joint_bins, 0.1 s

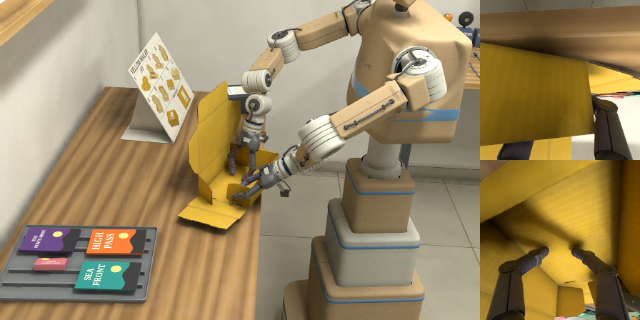R joints 70 4 -96 67 -56 -23 18, 452 -30 20, 25 21 -95, -62 79 1, 36, tips 0 -26 146, 0 26 146. L joints 68 17 -130 97 15 -68 20, 467 104 39, 80 -15 -58, 15 99 -4, 0, tips 0 20 145, 0 5 144. Torso joints 557. Base. Camera 596 1700 1048, -7 -87 -49, -100 7 3

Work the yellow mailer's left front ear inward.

128 128 128 127 129 128 127 90 128 128 128 128 128 128 126 131 136 129 120 129 127 0 128 132 130 128 125 129 128 128 128 128
